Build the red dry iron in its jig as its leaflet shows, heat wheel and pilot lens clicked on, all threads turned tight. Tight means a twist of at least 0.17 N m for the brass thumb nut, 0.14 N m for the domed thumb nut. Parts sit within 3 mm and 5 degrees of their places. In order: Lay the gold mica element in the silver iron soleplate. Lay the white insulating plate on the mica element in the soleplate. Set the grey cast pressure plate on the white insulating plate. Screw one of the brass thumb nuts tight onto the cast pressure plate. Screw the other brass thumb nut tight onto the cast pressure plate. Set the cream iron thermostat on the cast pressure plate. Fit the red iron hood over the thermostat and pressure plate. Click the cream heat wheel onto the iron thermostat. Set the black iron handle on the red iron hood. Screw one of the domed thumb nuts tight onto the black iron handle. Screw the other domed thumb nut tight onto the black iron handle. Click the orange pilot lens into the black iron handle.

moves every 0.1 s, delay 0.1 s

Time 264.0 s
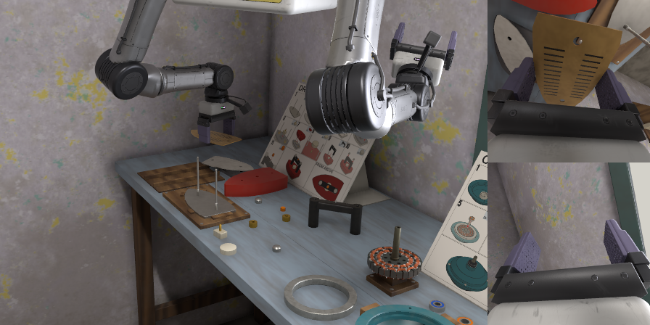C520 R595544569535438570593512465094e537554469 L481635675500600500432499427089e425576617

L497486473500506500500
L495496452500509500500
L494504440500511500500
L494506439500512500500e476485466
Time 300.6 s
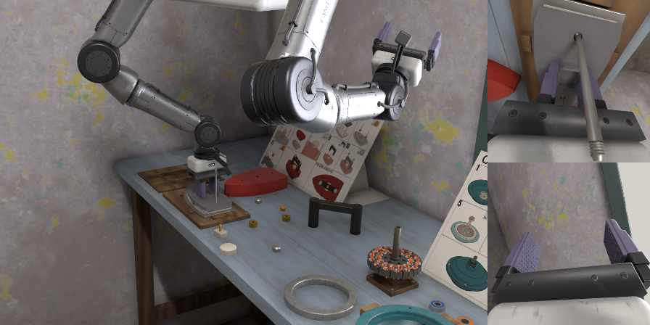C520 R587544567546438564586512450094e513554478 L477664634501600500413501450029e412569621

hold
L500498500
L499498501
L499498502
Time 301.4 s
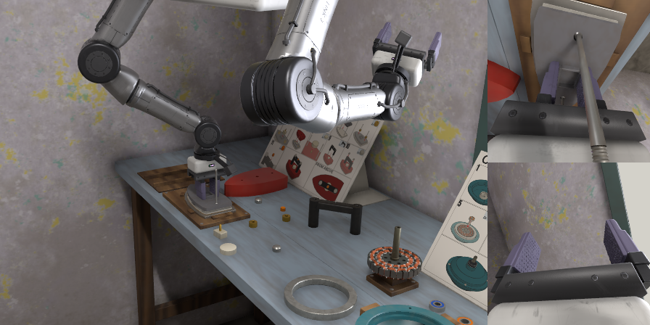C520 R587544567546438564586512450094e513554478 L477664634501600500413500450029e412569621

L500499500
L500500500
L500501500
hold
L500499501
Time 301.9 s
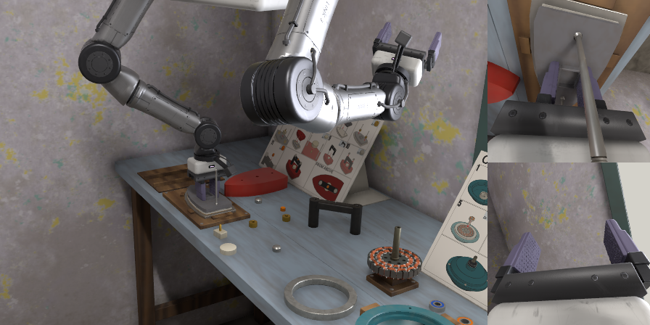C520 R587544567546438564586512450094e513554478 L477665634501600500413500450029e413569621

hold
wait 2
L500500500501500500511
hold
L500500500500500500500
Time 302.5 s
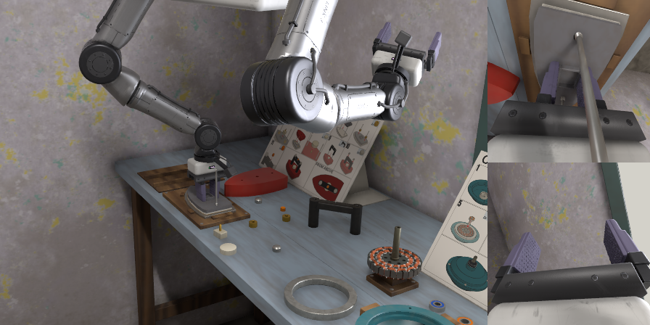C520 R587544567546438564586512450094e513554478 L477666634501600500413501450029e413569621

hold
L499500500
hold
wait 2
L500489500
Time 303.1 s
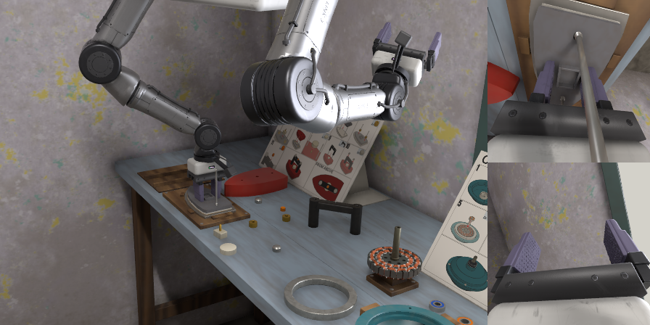C520 R587544567546438564586512450094e513554478 L477665634501600500413501450040e413569621

L501476499e488492503
L504460496497501498500
L510449492493503496500
L518444484488505494500
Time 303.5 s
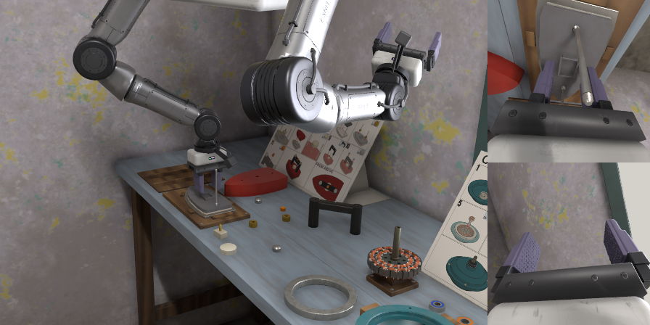C520 R587544567545438564586512450094e514554478 L477656633502600499413501451040e408566622

L526449477482507492500
L536467468475510489500e507506522
L543488462470512487500
L542514463470512488500
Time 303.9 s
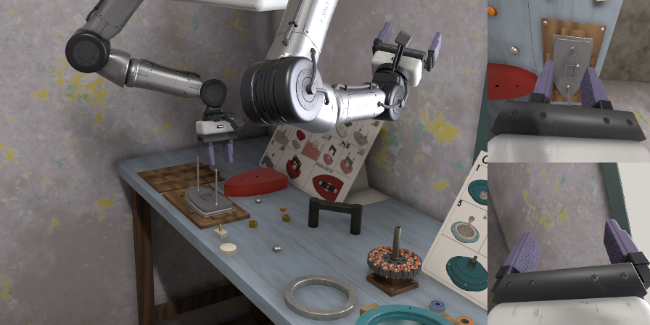C520 R587544567546438564586512450094e514554478 L487637624511596474408500460040e406564628

L537533467472510490500
L530541473476508493500
L525540479480507494500
L519535484486505496500
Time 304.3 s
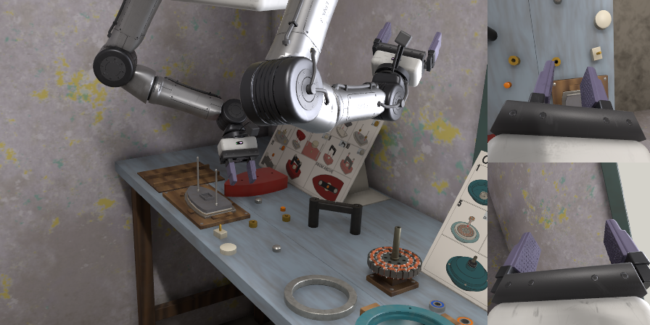C520 R587544567546438564586512450094e513554478 L503649609516574434403499475040e427577633

L513529489491503498500
L506521494495502499500
L502513498
L499506500
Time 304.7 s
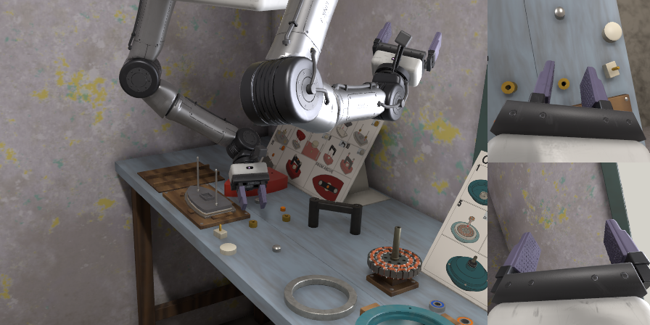C520 R587544567546438564586512450094e513554478 L508660604515565425402500480040e436580632

L499502500
hold
hold
L500508500
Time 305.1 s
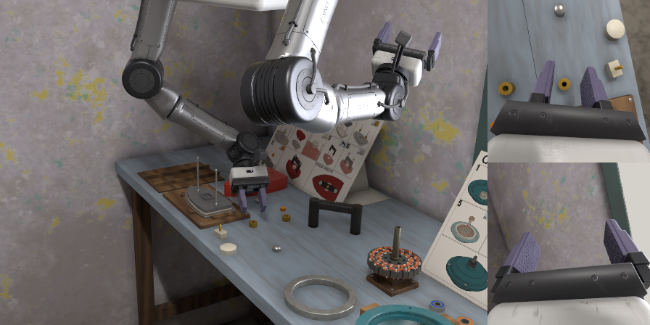C520 R587544567546438564586512450094e513554478 L508661605515565425402500480040e437581632

L500515500
L501518500
L501517501
L500513501
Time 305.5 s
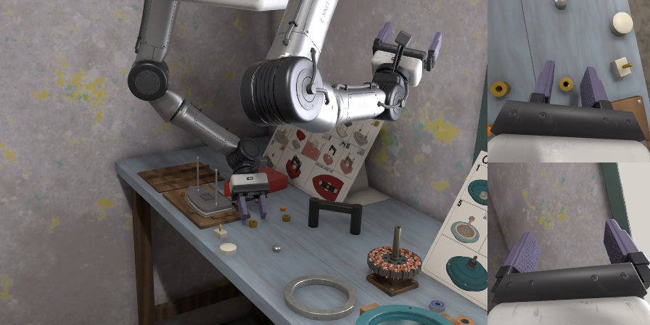C520 R587544567546438564586512450094e513554478 L508667604515564425402500480040e440582632

L500509500500500500500
hold
hold
hold
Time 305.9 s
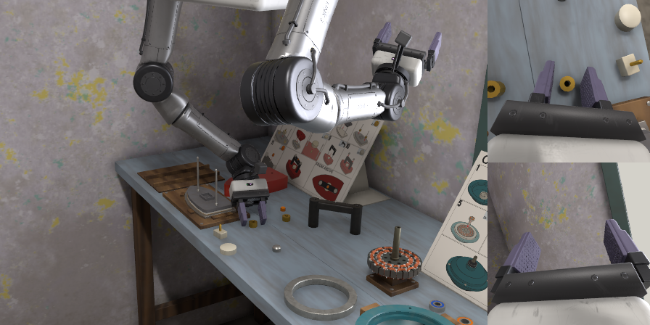C520 R587544567546438564586512450094e513554478 L508670605515564425402500480040e444583632

L500500500500500500473
hold
hold
hold
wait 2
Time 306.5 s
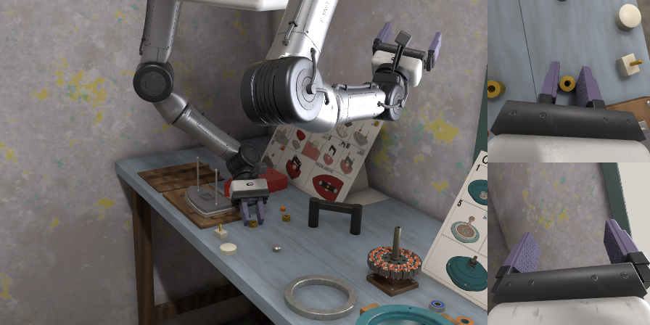C520 R587544567546438564586512450094e513554478 L508670605515564425402500480021e444583632

hold
hold
hold
L500500500500500500490
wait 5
L499491501
L498481502
L493467507
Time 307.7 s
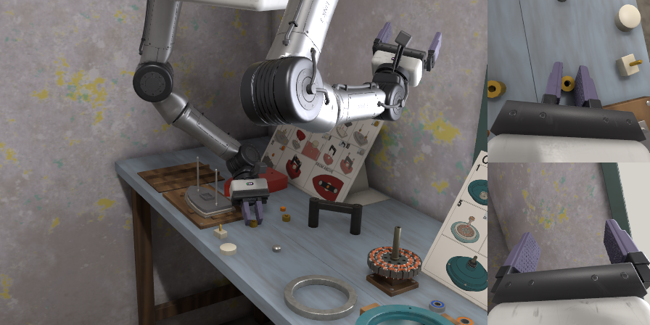C520 R587544567545438564586512450094e513554478 L508669605515564425402500480020e442582632

L488457512
L483451517
L480451519
L477454523
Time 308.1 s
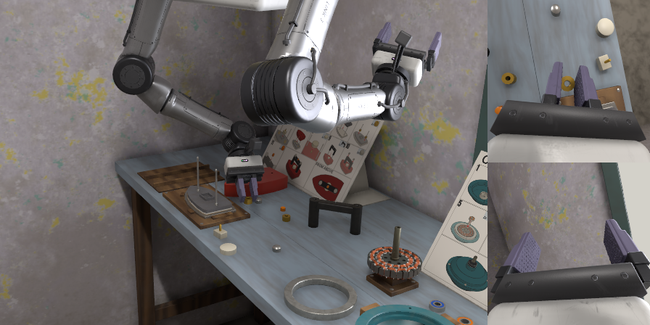C520 R587544567545438564586512450094e514554478 L503653609515565426402500480020e429577635

L474459526
L469466531
L466474535
L463484538
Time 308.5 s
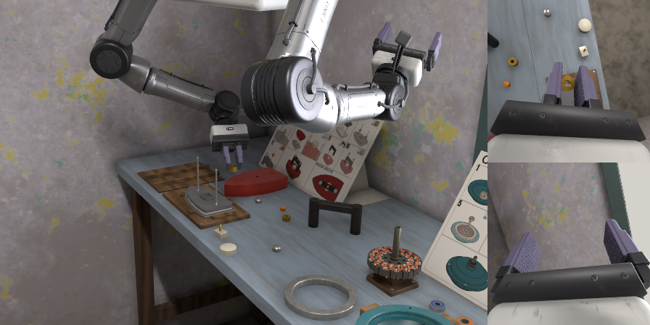C520 R587544567545438564586511450094e514554478 L493635620515565425402500480020e414568644

L462491539
L463496537
L468498532
L476504524
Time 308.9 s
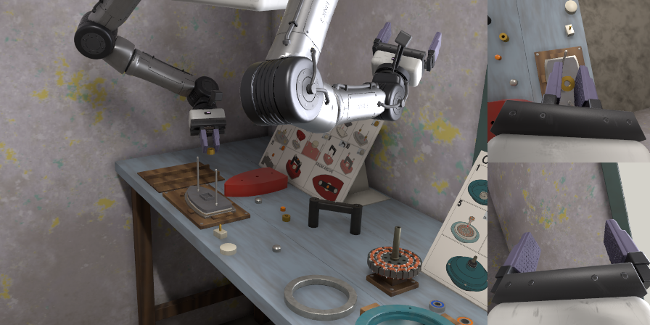C520 R587544567545438564586512450094e514554478 L477630636516564425402500480020e403557653

L484510516
L492511508
L497509503
L500506500
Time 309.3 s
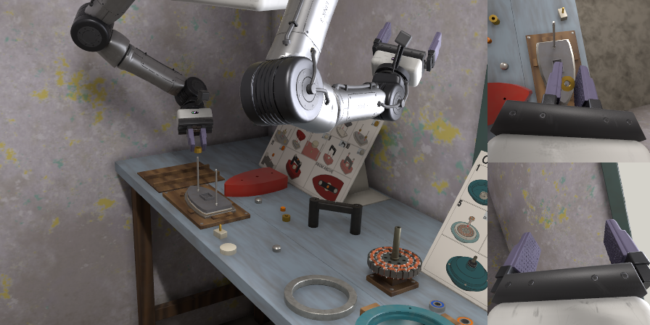C520 R587544567546438564586512450094e513554478 L470634643516564425402500480020e402554656

hold
hold
hold
hold
L500502501
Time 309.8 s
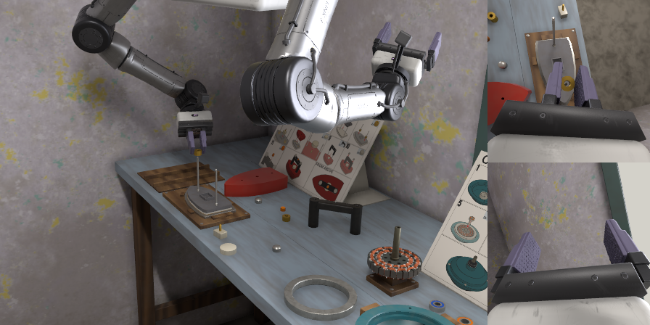C520 R587544567546438564586512450094e513554478 L470635643515564425402500480020e402555656

L500504501
L500507500
L500513499
L500522500
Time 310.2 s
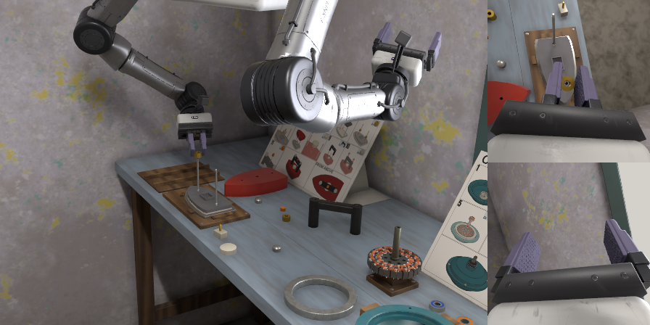C520 R587544567546438564586512450094e513554478 L470638644515564425402500480020e404557655

L500533500
L500541500
L500541499
L501535500
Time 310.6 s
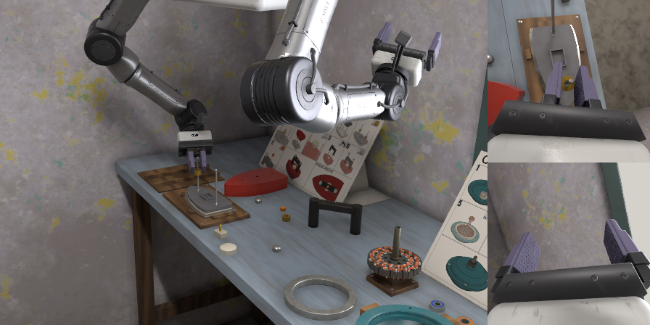C520 R587544567546438564586512450094e513554478 L470651643516564425402500480020e410563653

L500524501
L500514501
L499507501
L500503500
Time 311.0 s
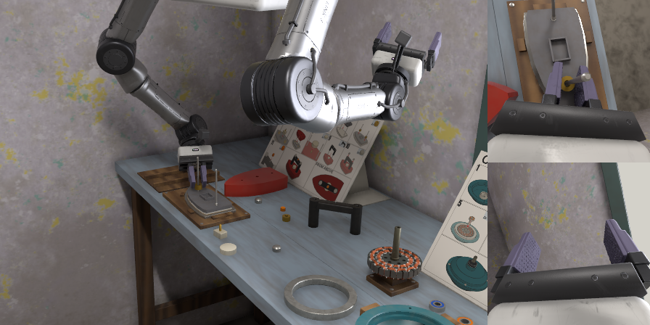C520 R587544567546438564586512450094e513554478 L470661644515564425402500480021e417569651

L500501500
hold
hold
L500500500
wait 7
L500500500500500500510
L500500500500500500507
hold
hold
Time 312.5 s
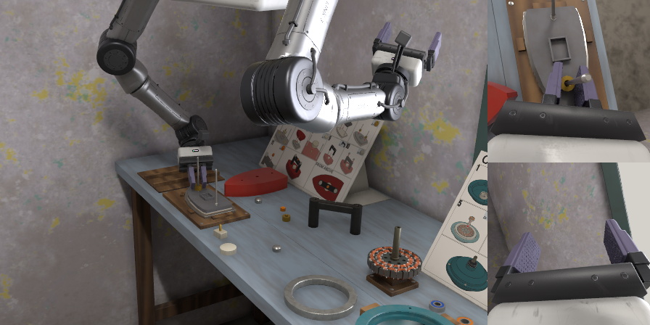C520 R587544567546438564586512450094e513554478 L470661644515564425402500480028e417569651

hold
hold
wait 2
L502502507
L503503513
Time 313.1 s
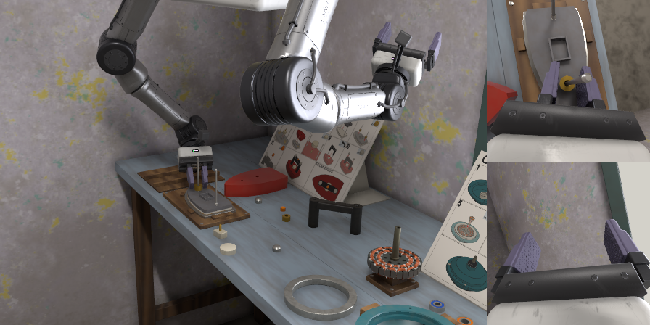C520 R587544567546438564586512450094e513554478 L470661644515564425402500480027e418569652

L497502510
L491501500
L494500484
L502500474
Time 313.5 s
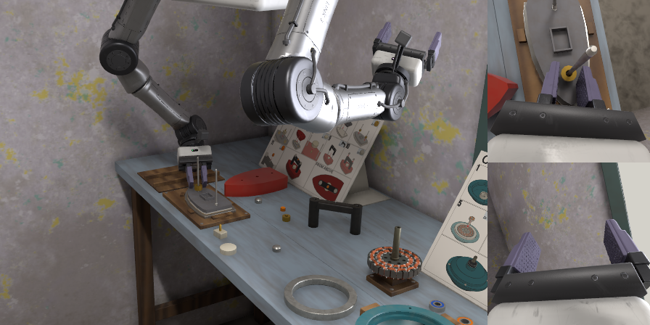C520 R587544567546438564586512450094e513554478 L469662647515564425402500480027e418569653

L509500478
L512501493
L507500515
L499500526
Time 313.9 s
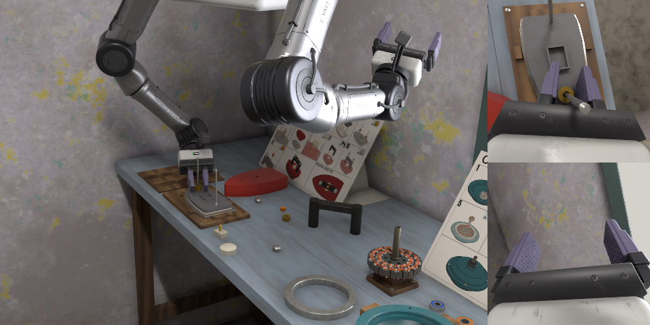C520 R587544567546438564586512450094e514554478 L471662640515564425402500480027e418569650

L491499522
L488499507
L492500485
L502501473
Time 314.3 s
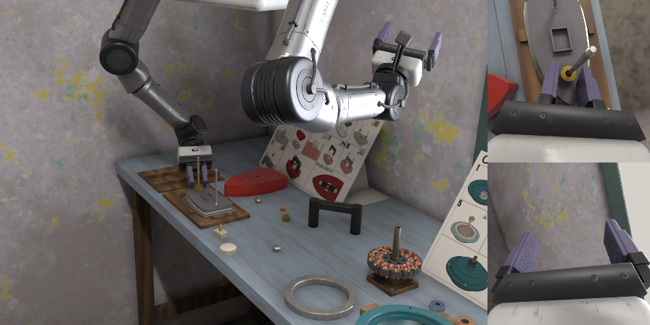C520 R587543567545438564586512450094e513554478 L469661647515564425402500480028e418569653

L509501478
L512501493
L508500515
L500500525
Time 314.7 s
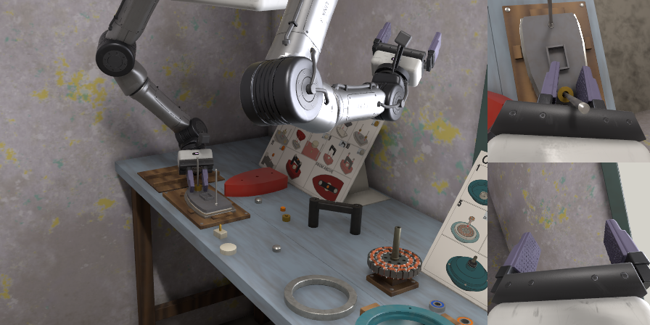C520 R587544567546438564586512450094e514554478 L471662640516564425402500480027e418569649

L491499522
L488499508
L492500486
L502501473
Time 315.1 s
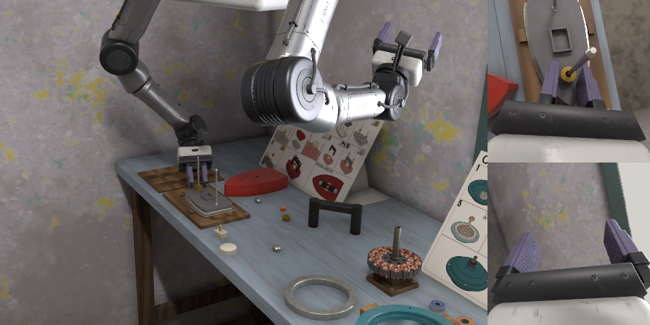C520 R587544567545438564586512450094e513554478 L469661647515564425402500480028e418569652

L509501477
L512501493
L508500516
L500500526
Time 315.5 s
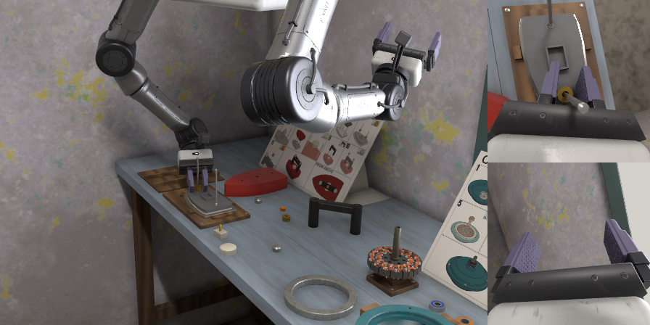C520 R587544567546438564586512450094e514554478 L471662640515564425402500480027e418569649

L491499522
L488499507
L493500485
L502501473
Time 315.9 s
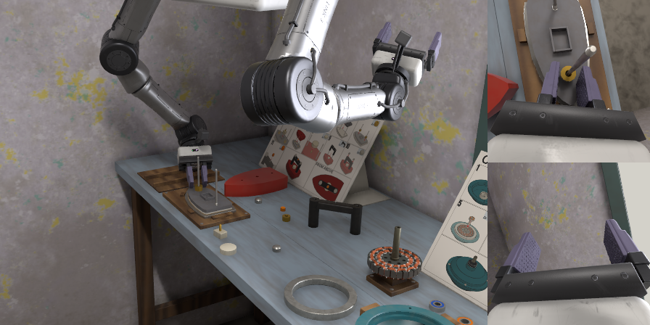C520 R587544567546438564586512450094e513554478 L468661646516565425402500480028e417568651

L509501478
L512500494
L508500516
L499500526
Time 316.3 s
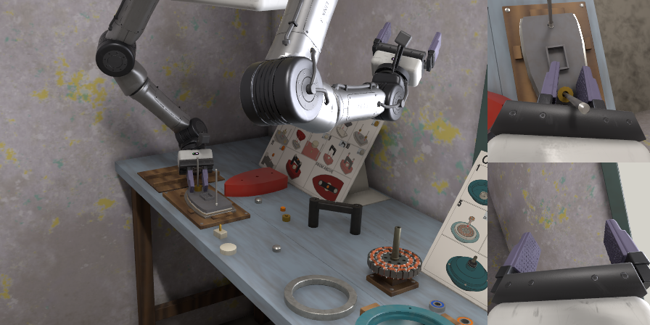C520 R587544567546438564586512450094e514554478 L471661640516564425402500480027e418569649

L491500522
L489499507
L492500485
L502500473
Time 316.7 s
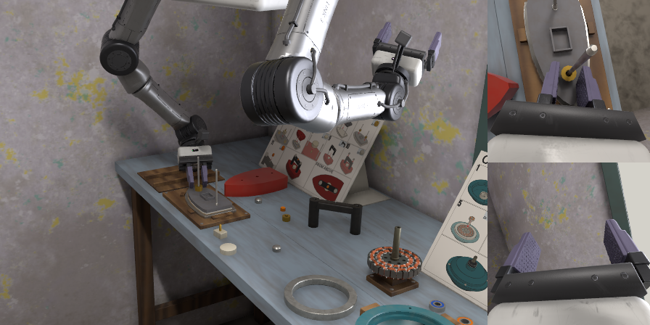C520 R587544567546438564586512450094e513554478 L468661646516565425402500480028e417569651

L509501478
L512501493
L508500516
L500500525
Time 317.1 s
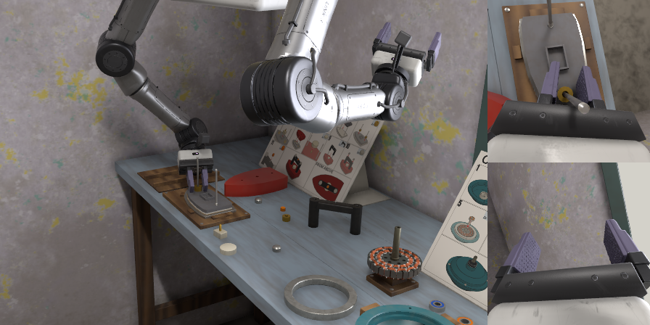C520 R587544567546438564586512450094e514554478 L471662640516564425402500480027e418569649

L491499522
L488499508
L492500486
L501501472
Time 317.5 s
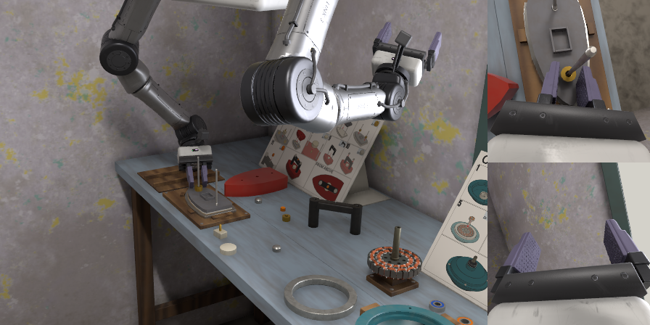C520 R587544567546438564586512450094e513554478 L469661647515564425402500480027e418569652

L506501477
L506501489
L504500499
hold
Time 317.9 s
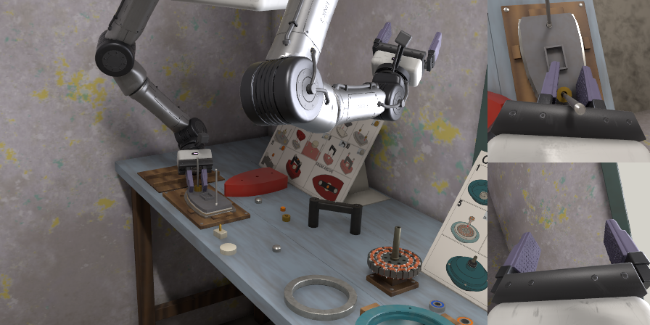C520 R587544567546438564586512450094e514554478 L470662640515564425402500480027e417569649

hold
hold
L504501500
L506501503
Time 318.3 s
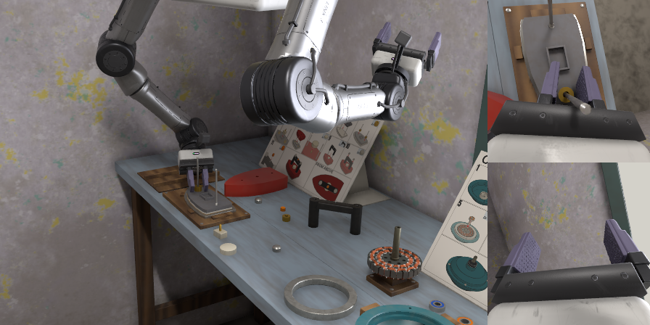C520 R587544567546438564586512450094e513554478 L471661640516564425402500480027e417569649

L503501515
L497500526
L492500523
L489499507
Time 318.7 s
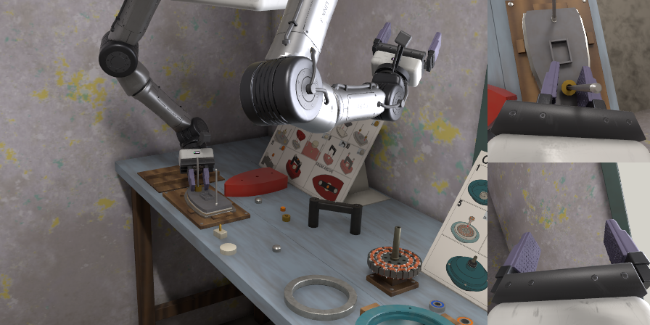C520 R587544567546438564586512450094e513554478 L470662646515564425402500480028e419569652

L492500485
L501500474
L508501478
L511501493
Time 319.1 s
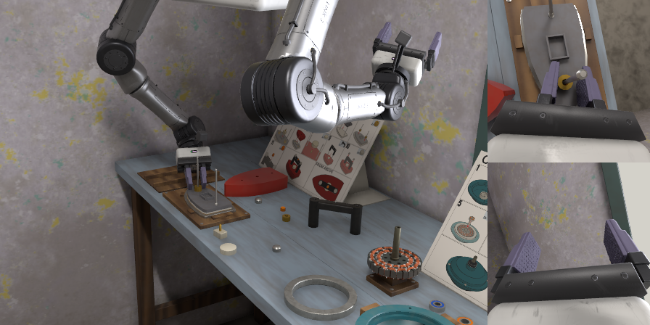C520 R587543567545438564586512450094e513554478 L469661642516565425402501479028e417569650

L507500515
L500500525
L491500521
L488500507
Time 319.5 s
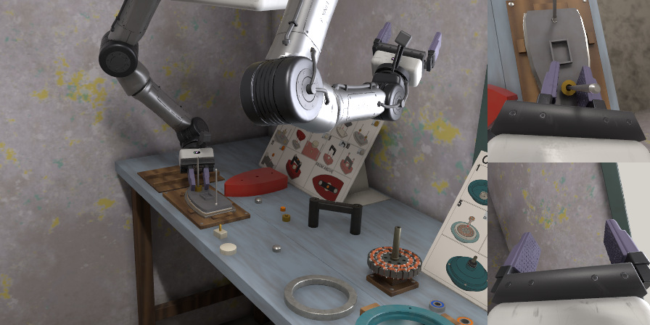C520 R587544567546438564586512450094e513554478 L471662644515564425402500480028e419570651

L492500485
L502500473
L508501478
L511501493
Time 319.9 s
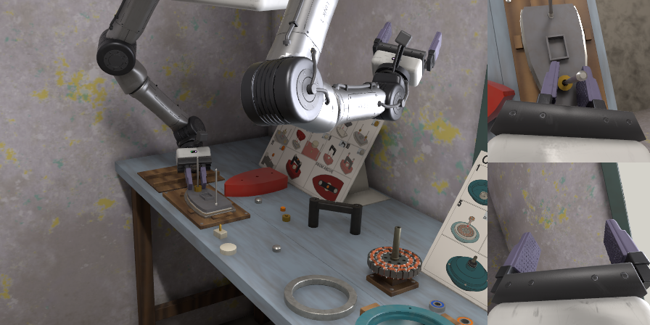C520 R587543567545438564586512450094e513554478 L469662642516565425402501480028e417569650

L507500515
L500500525
L492500522
L489499508
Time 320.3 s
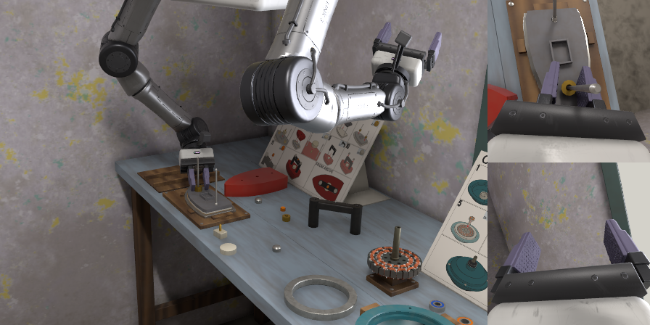C520 R587544567546438564586512450094e513554478 L470662646515564425402500480028e419569652

L493500486
L501500473
L508501477
L511501492
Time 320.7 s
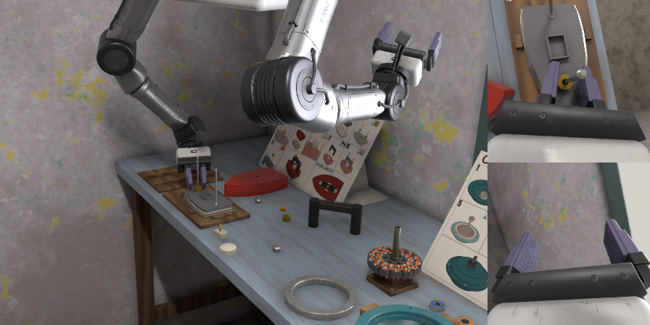C520 R587543567545438564586512450094e513554478 L469661642516565425402500480028e417569650

L507500515
L501500525
L491500522
L489500508
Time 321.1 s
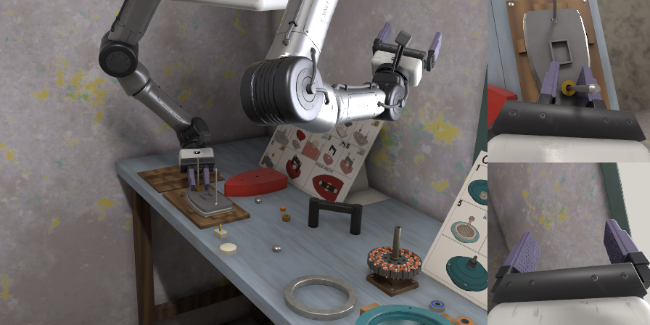C520 R587544567546438564586512450094e513554478 L471662644515564425402500480028e419570651

L493500485
L502500472
L508501477
L511501492
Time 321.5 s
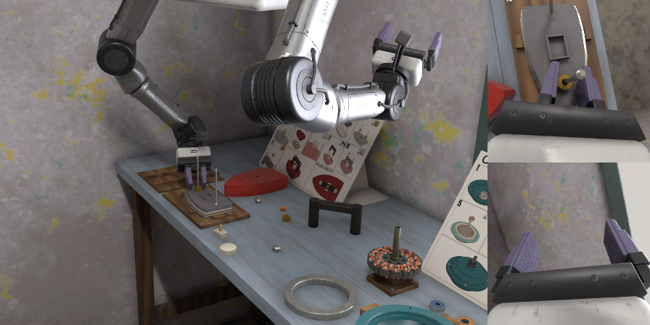C520 R587543567545438564586512450094e514554478 L470661641516565425402500480028e417569649

L507501515
L500501525
L491500522
L488499509
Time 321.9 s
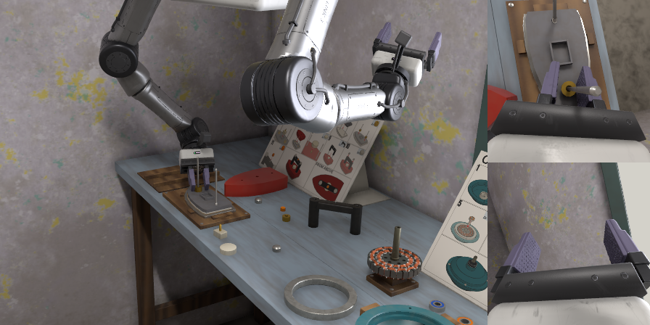C520 R587544567546438564586512450094e513554478 L471662644515564425402499480028e419570651

L493500485
L502500472
L508502475
L511501491
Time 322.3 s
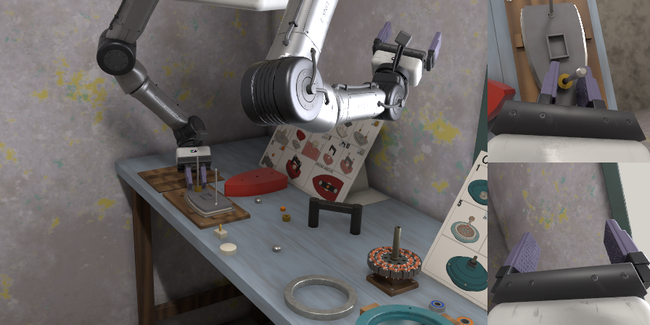C520 R587543567545438564586512450094e513554478 L469661643516565426402501480028e417569650

L508500515
L500500526
L491500523
L488499510
